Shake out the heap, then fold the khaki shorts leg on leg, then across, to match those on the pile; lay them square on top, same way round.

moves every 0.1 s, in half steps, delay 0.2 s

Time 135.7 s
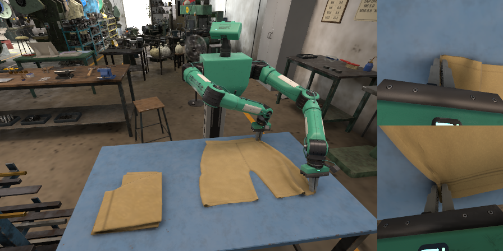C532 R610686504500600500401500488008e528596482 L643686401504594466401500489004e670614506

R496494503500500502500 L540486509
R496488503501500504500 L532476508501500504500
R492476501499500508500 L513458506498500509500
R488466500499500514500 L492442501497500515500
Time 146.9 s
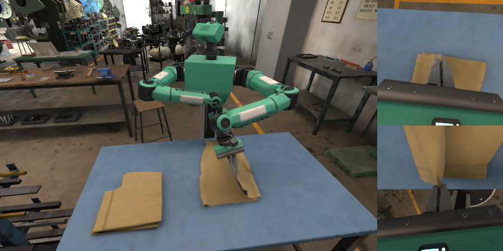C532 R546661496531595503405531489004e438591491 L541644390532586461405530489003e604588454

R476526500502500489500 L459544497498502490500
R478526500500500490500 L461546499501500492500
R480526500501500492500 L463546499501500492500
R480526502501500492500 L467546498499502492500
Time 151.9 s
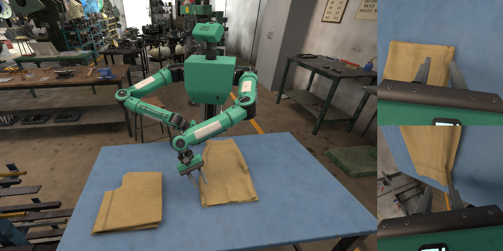C532 R516671494575566508435575492031e392616527 L509663394541583463409541490037e568600456

R475478497499500516504 L528460519503498526500
R475478498497500517500 L538458528507498525500e584480491
R475478498497500515500 L547458534512498520500
R477478498499500514500 L554460537512498518500
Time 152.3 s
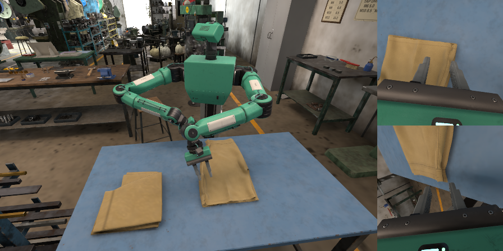C532 R510667493567574507426567492035e391608527 L514655398526590466403524490040e586595453

R477480498499500516504 L556464536511498516503
R479478498499498516500 L560468536511498514500
R479480498497500517500 L562470537511498514500
R482480499497500517500 L562474539508498513500
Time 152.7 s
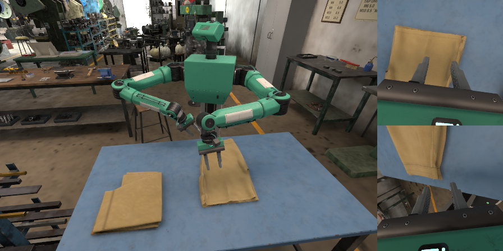C532 R505663492558581506419558491039e390601527 L526647405515595473401513490043e605593454

R482480499499500516505 L562476537508498513500
R484480499499500516500 L564476537508498511500
R486482499499500514500 L561480535508498511500
R489486498498500513500 L550484529508500509500
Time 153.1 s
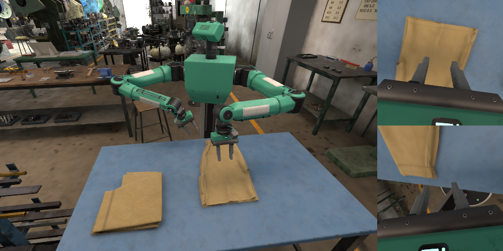C532 R501659492548587505413549491044e391594526 L539642413507598479401504489043e622593458

R492490499500500510500 L537490524505500507500
L519492513
R498498502 L507496507
hold
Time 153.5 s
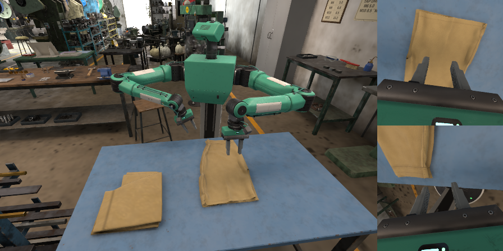C532 R499657491542591505410542490044e392591524 L547640417501598482401499489043e632593462

hold
hold
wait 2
L498498500
hold
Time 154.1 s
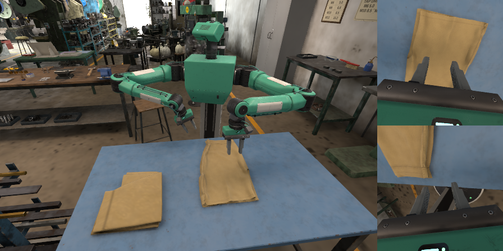C532 R499657491542591505410542490044e392591524 L547640417502598482401500489043e632593462

hold
R500498502
hold
B500499504
B501495516
B503490533
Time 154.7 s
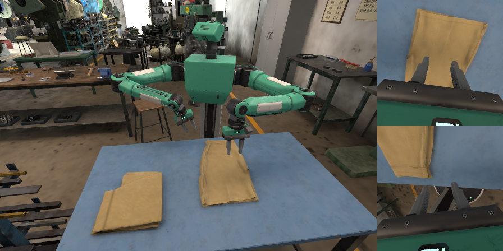C532 R499657491542591505410542490044e392591524 L547640417502598482401500489043e632593462

B504485549
B505481561
B506478568
B506478570
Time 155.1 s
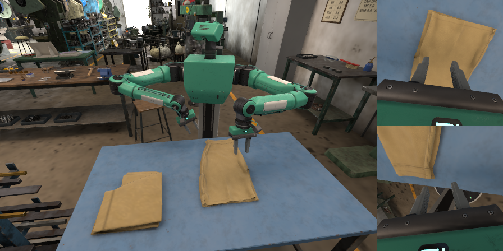C532 R505657488541591509411542481044e395591506 L560640419504598483402500478043e642593475

B506480567
B505483557
B504486545
B502491528
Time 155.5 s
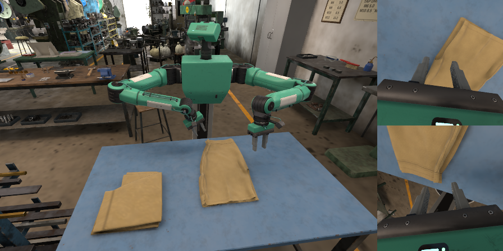C532 R515657483539591517417542464044e404591480 L583640426507598484408500460043e652593496

hold
hold
hold
hold
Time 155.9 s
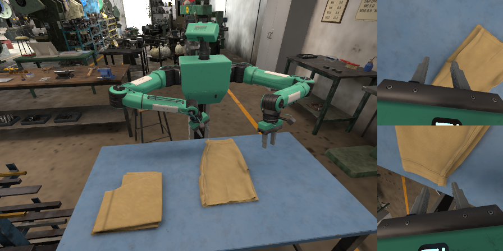C532 R519657482537591520420542458044e407591474 L590640430508598484411500454043e654593502

hold
R498498490498494500500 L498498500500508500500
R495498474496488501500 L496498501500518500503
R492500457492482501500 L494500499500528502500
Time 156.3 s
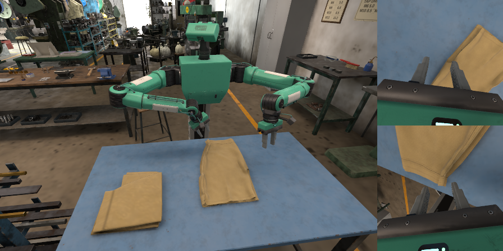C532 R519657482537591520420542458044e407591474 L590640430508598484411500454043e654593502

R492500449490476500500 L491500498502536502500
R493500442490474500500 L491500496502540502500
R493500438490474502503 L489502494500542500500
R493500438488472502500e518498488 L488504492500540500500
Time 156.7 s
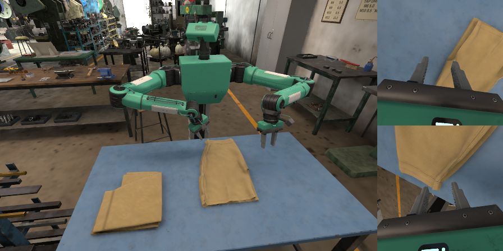C532 R518657472534592520427539445044e408592473 L589640429504599484403499474046e654593502

R493500440488472502500e521494490 L488504490500540502500
R493500440488474500500 L486504488500540502500
R495502442488474502500 L486508488502540502500
R497500440488474502500 L483506485500540502500
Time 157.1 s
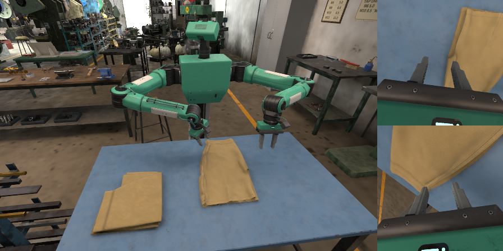C532 R516657459529594519439534429047e412591471 L587641427498599484400499504046e653594502

R497502440490474502500 L483508483500540502500
R497502440490474500500 L482508481500542502500
R497500440488474500500 L482510481502542500500
R497500440488474500500e528498487 L482512481500540500500
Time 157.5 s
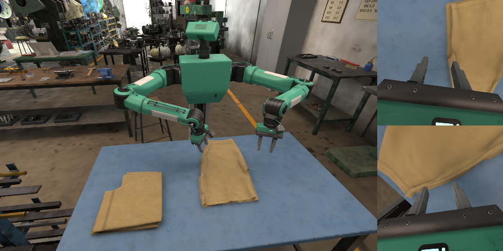C532 R516658446525595518454528416047e416592469 L583643423493599486405497532046e650595499

R501500441488474502500 L480512479500540502500
R501502441488474502500 L482514479500540502500
R501502439488472502500 L480514477500540502503
R499502439488474500500 L481516475500540500500
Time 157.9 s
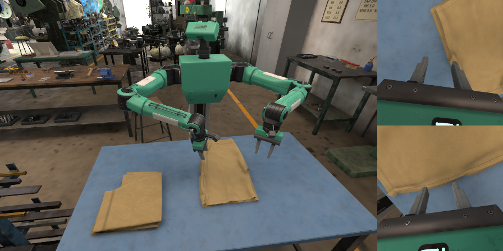C532 R515658433521597514471520407047e422592466 L579646418488599490419496559046e645597495

R501502441488474500500 L479516473500540500500
R503502440488474502500 L479520475502540502500
R503502440488474502503e542500486 L479520475502540502500
R505502440488474500500 L479522473500540502500
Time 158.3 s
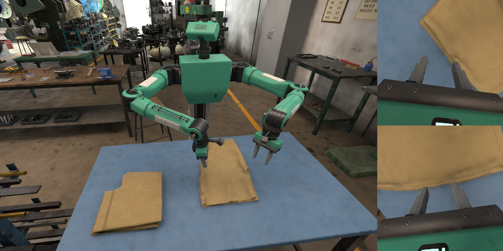C532 R516659420518598510489513401047e429593464 L575650413485599495439495579049e639599490

R505504438490474500500 L478522471500542500500
R507510438496480501500 L478522471500540500500
R507522438500490502500 L480528469500540502500
R507538438504496501500 L479536465502536502500
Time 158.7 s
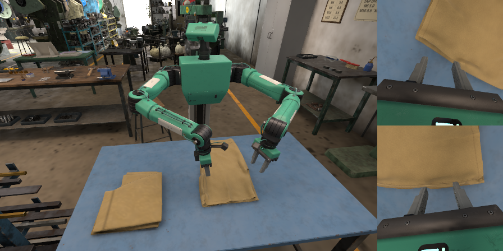C532 R517660407516598507508506400050e438595462 L571655407484599501466494594049e629602485

R507552442506498501500 L477548462504528501500
R509560448508500501500 L474570456506516501500
R510560453506502501500 L477586453506506501500
R508550464504502501500 L482576461506500501500
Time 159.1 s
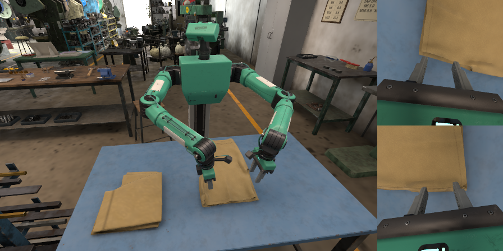C532 R518669394515598512512510401050e455603460 L566664399483598508488490599049e613606478

R505536475502500502500 L487558474504498499500
R502518489 L492528491
hold
hold
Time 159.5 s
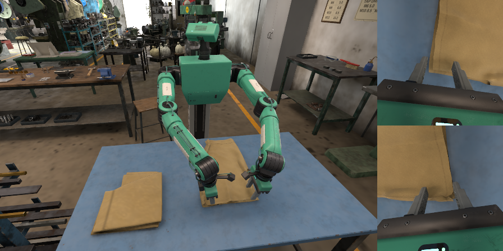C532 R520679386515598516512514402050e474609462 L563679390482598513489485598049e590611475

hold
hold
hold
R498496509
R498496511
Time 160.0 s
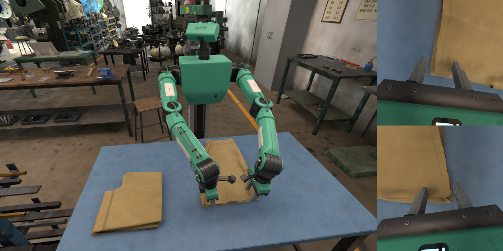C532 R520679386514598515511514402050e474609462 L563679390483598512489486598049e591611475

hold
hold
R499496506
hold
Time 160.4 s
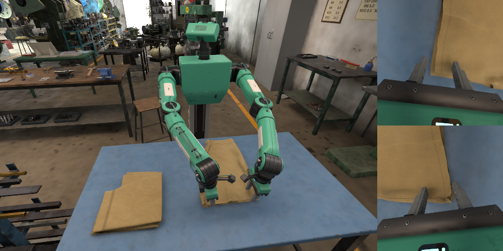C532 R520679386514598515511514402050e472609462 L563679390483598512489486598049e591611475

R499500506 L499502506
R501512506 L499514506
R503522506 L499524508
R503526506 L499526508
R501520508 L501520508
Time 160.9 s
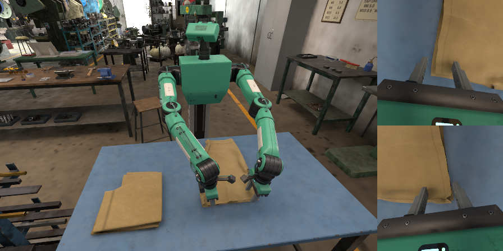C532 R520681386514598515511514402050e476610462 L563681390483598512489486598049e587612475

R498514509e564516519 L498512511
R496510509e562514517 L501508514
R501504514e525510505
R501504514500500500500e483506495 L504502511
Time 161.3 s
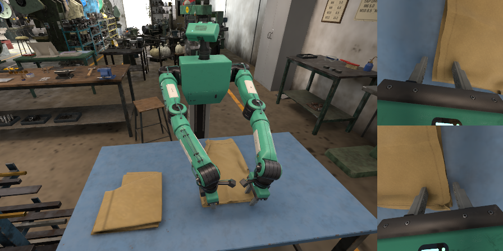C532 R520685385514598515511514402050e486613465 L562686390483598512489486598049e581613475

Re480506493
hold
hold
hold
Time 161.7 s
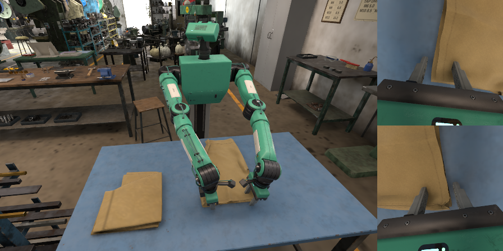C532 R520685385514598514511513401050e483613464 L563686390483598512489486598049e582613475

R499502516504500499494 L498500513502500502495
R499502518506500499488 L499500514502500502489
R500502520 L499502516504500501500
R500502520504498501493 L499502518504502501482
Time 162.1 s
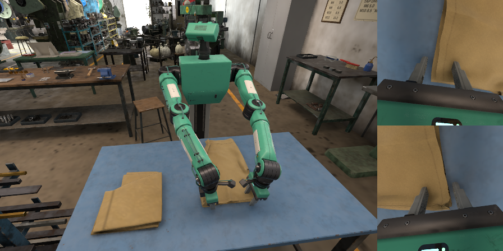C532 R520685386514598515510514401038e484613465 L563686390483598512489486598050e582613475

R498502523506498499500e487504498 L498502521
R496500523506500499494e485502497 L496502523506500501476
R496500523e489504498 L500500520e508508499
R496500521504500501493e504504501 L498500521504500499493e518508499
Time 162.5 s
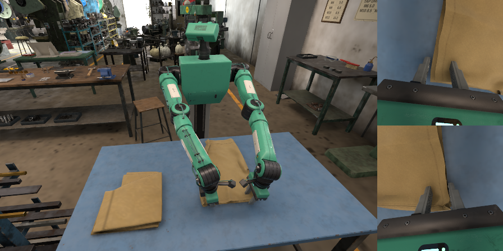C532 R520685387514597517511516402026e481613464 L563687391482597514490484598026e581613475

R498500521504500501500e504508501 L500500522504500501500
R498500521504500501493e504506499 L500498520504500501493
R497500519504500499500 L499498518504500501500
R495498517504500499500 L499498516504500499500
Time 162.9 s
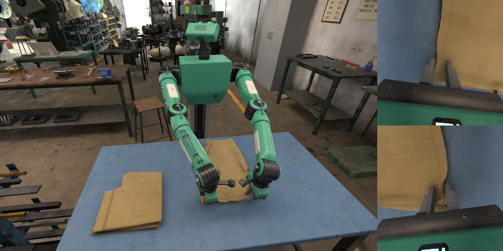C532 R520686389513597520511518402014e479613463 L562687393482597516489482598014e586614475

L499498514
hold
hold
R498498509500500502493 L502498510500500500493
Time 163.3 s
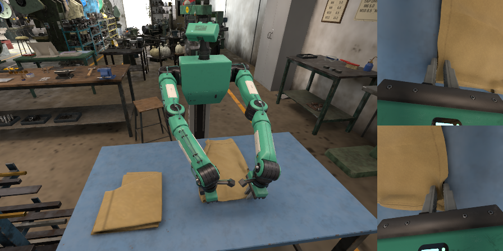C532 R520686390514597522511520403014e477612463 L562687394483597518489480597014e586614475

R498498509500500502493 L502498510500500500493
L501498508500500500494
R495504507500500500500 L499504508
hold
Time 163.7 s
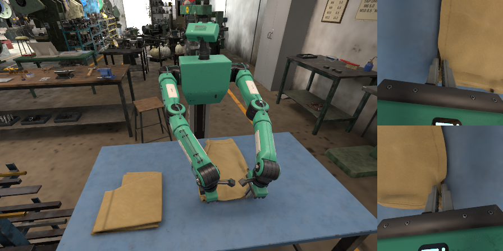C532 R520685390513597522511520403006e479612463 L562686395482597518489480597006e586614475

hold
hold
hold
hold
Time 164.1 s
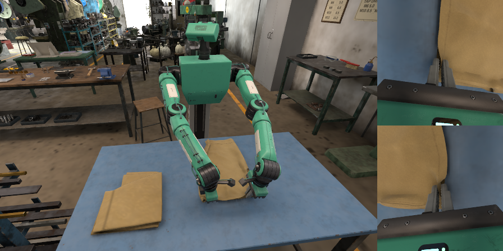C532 R520685390513597522511521403006e479612463 L562686395482597519489479597006e586614475

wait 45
R495496507 L499496508
R496486509 L498486511
R496474511498500500500 L498474511498500500500
R496462513 L500462512
R496458511498500498500 L500458512498500500495
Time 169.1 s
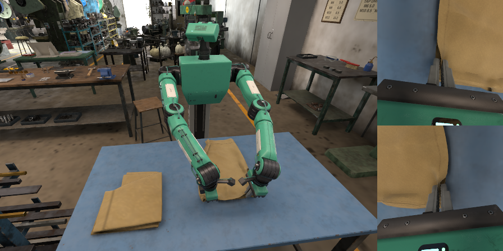C532 R520683391513597522511521403005e473611462 L562684395483597518489480597005e592614476

R498464511 L500462510
R499474508 L499472508
R499480506 L499480506
hold
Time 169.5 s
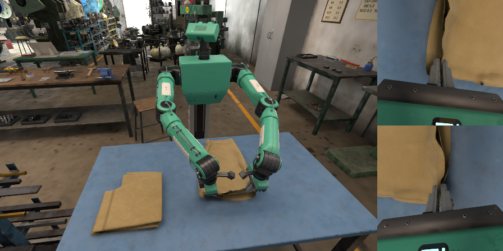C532 R520676392514597521511519403005e465607461 L562677397483597517489481598004e599611476

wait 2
R499498504
hold
L501498506
R498498502498500500500 L501498508
hold
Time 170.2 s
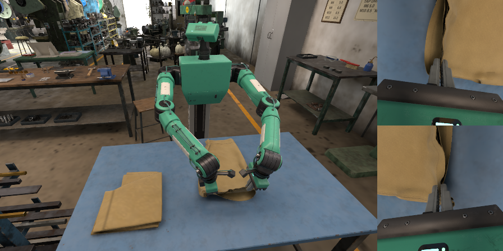C532 R520675392514597521511520403005e465606460 L562676397482597518489480597004e600610476

hold
hold
hold
hold
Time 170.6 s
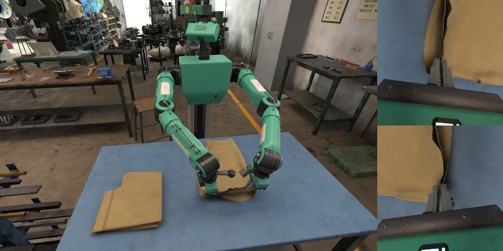C532 R520675392514597520511519402005e464606460 L562676397482597518489480597004e601610476

R499482506 L501482508
R498466511502500502500 L500464510
R497448517504500501500 L499444516502500502500
R496440523 L496436523504500501500
R495436529502500500500e471466495 L497434527
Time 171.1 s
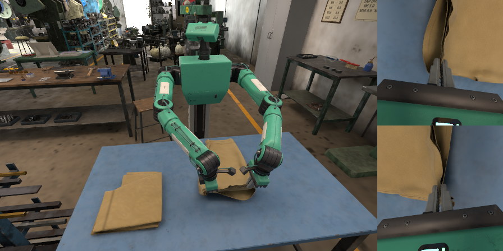C532 R520670394513597522511521403005e462603460 L562670398482597518490480597004e604608477

R494440534e463466499 L496438533
R496440542498500500500e453468501 L496440542498500500500
R495444550496500499500e443468502 L495444550498500498500
R494448554494500499500e440474507 L494448556496500499500
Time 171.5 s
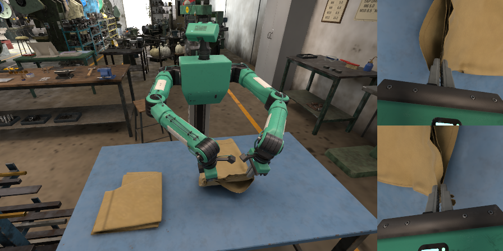C532 R519657400513597522511521403005e452596460 L561657405482597518489480597004e614604478

R493454558494500499500 L493452558494500499500
R493460560492500499500 L493460560492500499500
R493462558489500498500e447474512 L493464560490500500500
R491466561487500498500e444472517 L493468562488500500500
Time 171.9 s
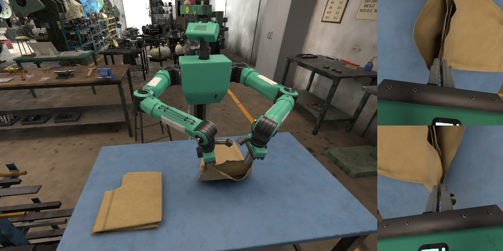C532 R518648412514598517511515402005e438590462 L560648416483598513489485598004e626600483

R492472565487500498500e450480515 L492472565486500501500
R492480567486500499500e450486517 L492482567484500499500
R492488567481500497500e454488517 L492490567483500497500
R492496569479500498500e455488519 L492496567481500497500
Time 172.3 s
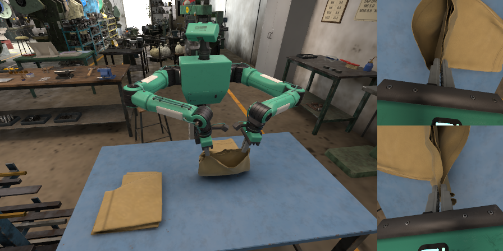C532 R516642424515599507511505401005e426585465 L559642429484599503489496599004e637598489

R492498567479500498500 L492496567479500498500
R492498565479500498500 L494498566477500498500
R494498564479498498500 L494500564479500498500
R494506566479498498500 L492508565481500497500
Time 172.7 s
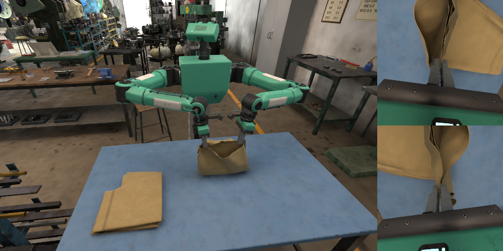C532 R515642438516598491510489401005e417582469 L557642442485598488489511599004e646598495

R492514565481500497500 L491516563481500497500
R492520556483500497500e483500509 L492522556483500497500
R495522548486500499500 L495522548486500499500
R497520539489500498500 L497520539487500498500
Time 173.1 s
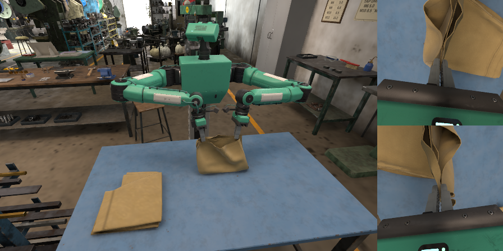C532 R513645450518596477511475404005e411582472 L556645455487596474489524596004e650600499

R497516529492500499500 L497516529492500499500
R497508515 L497508517496502499500
R499502506
hold
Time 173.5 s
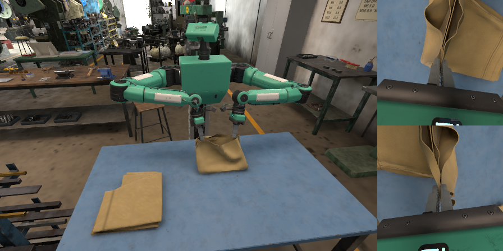C532 R513649456519594471510469405005e411583472 L555648461488594468489530595004e652602501

hold
hold
hold
L498498500
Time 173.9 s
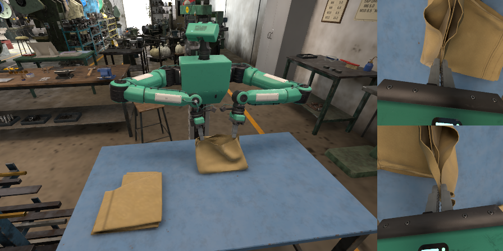C532 R513649456519594472511469405005e411583472 L555648461488594468490530595004e652602501

R498498500
L500498500
hold
hold
hold
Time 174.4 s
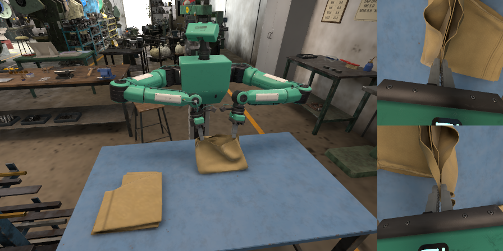C532 R513649456519594472511469405005e411583473 L555648461488594468490530595004e652602501

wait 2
R498506513496500499500 L498506513496500501500
R498514525494500499500 L497514525492500499500
R497524539489500498500 L495524538487500498500
R496530545487500498500 L496532543486498499500
R495536548486500499500 L495538548486500499500
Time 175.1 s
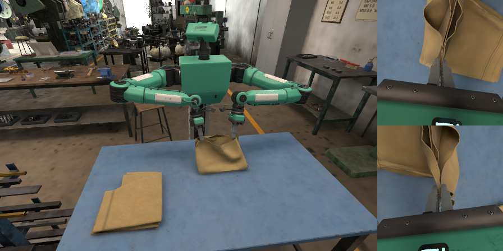C532 R512651459519593469510466406005e410585472 L555651464488593465490534594004e652604502

R494540546486500499500 L495540548486500499500e499524504
R494542544486500499500 L496542543487500498500e494526503
R494544544487500498500 L496546543487500498500e495536505
R496546542487500498500 L496548542489500498500
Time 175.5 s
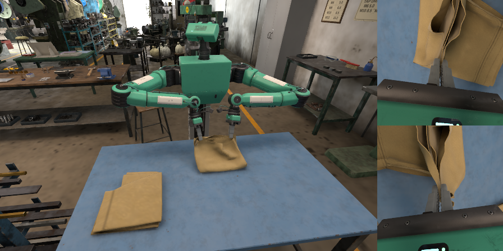C532 R511659468520589459510457410005e412592471 L554659473489589456490543589004e652609503

R495548540489500498500 L495548540489500498500
R497548537489500498500 L494550536489500498500
R496550535490500500500 L496550533489500498500
R497548529490500500500e520546496 L497546529489500498500
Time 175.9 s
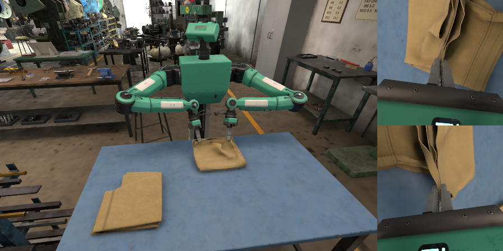C532 R510669476521585452509450414005e415603470 L553669481490585449490550586004e651619504

R498542523492500499500 L498540525490500500500
R497534519494500499500 L497532519494500499500
R497524515496500499500 L498524513496500499500
R498512509 L497512507
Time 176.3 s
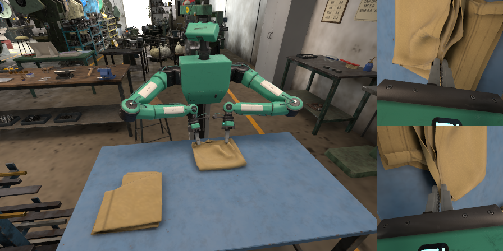C532 R510679481522582447509444418005e419612470 L552678486490582443490556582004e649627506

hold
R500500502
L500498502
hold
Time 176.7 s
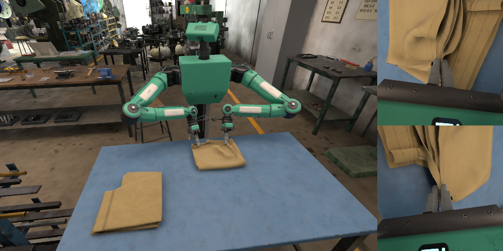C532 R510681482522581446509443418005e419614470 L552681487491581442491557582004e649629506

hold
R499498508502500502500 L499498508502500500500
R498500513506500501500 L498498513504500501500
R497502517506500501500 L497500515506500501500
R497500515506500501513 L499502514506500501515
